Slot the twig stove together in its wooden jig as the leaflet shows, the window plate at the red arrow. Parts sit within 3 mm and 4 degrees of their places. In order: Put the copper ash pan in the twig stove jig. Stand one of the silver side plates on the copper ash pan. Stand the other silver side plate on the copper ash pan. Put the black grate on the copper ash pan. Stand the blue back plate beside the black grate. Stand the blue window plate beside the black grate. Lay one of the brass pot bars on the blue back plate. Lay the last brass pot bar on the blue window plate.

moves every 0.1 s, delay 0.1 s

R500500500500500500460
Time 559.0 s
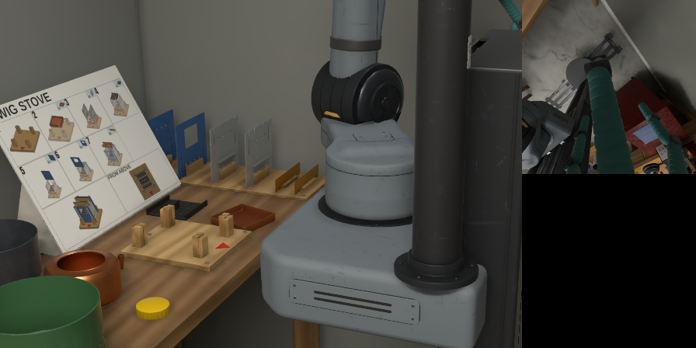C519 R583577593501600500543500590128e537502556

R497499502500503500460
R491497505500508500460
R483500509500513500460
R476507513500516500460
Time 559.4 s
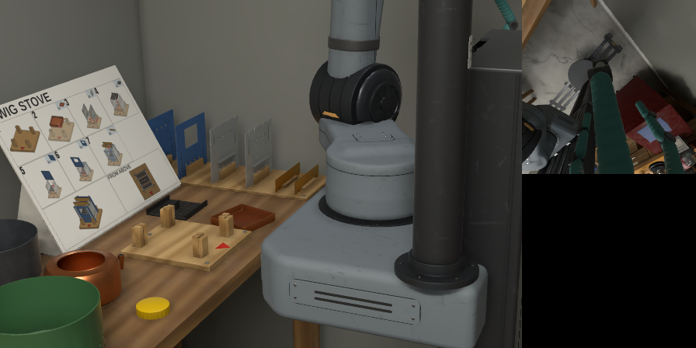C519 R581576594501600500550500586113e536502556

R471513516500518500460
R469517518500519500460
R468519518500519500460
R468520518501519500460
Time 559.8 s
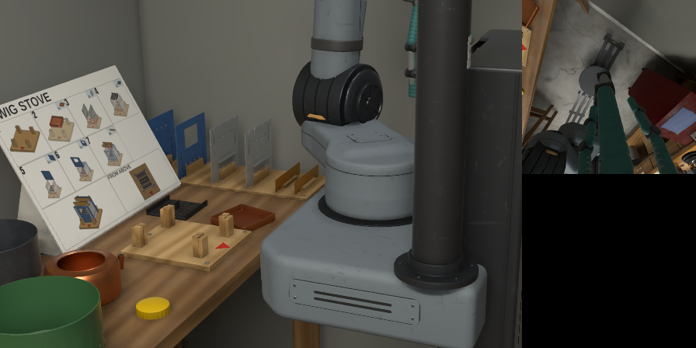C519 R568582601501600499572500570077e531502557

R468521518501519500460
R468522518501519500462
R467523519501519500500
R467524519501519500500
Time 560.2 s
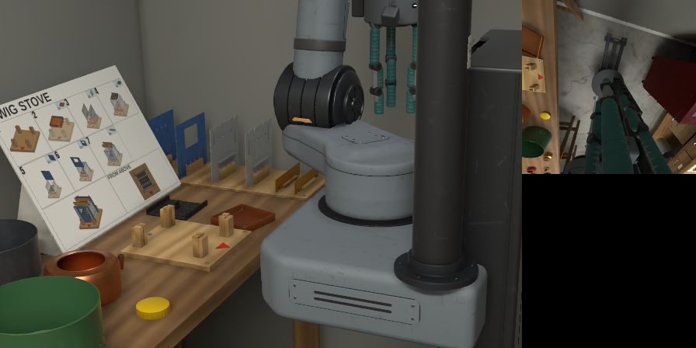C519 R555592610501600500589499546041e526503560

R467524518501519500500
R467524519501519500500
R467523519501519500500
R467523519501519501500
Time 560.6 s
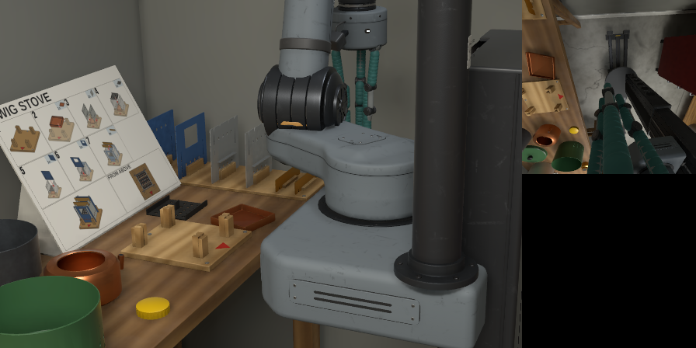C519 R540602618501600499598499519025e522505566

R467524519501519501500
R467524519501519500500
R467524519502518500500
R467525519502519500500
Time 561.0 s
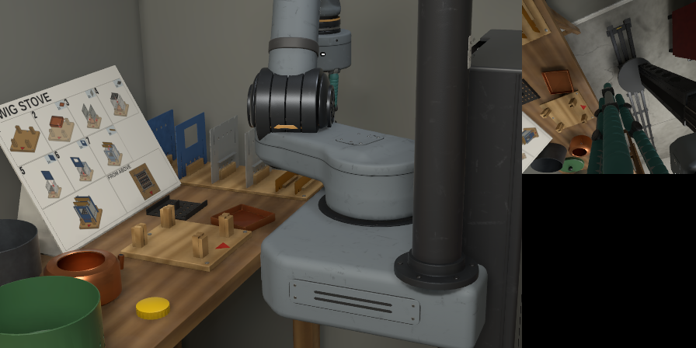C519 R526613626501600499600499491025e517510575

R468526519501519500500
R469527519501519500500
R469529519501519500500
R470531518501519500500
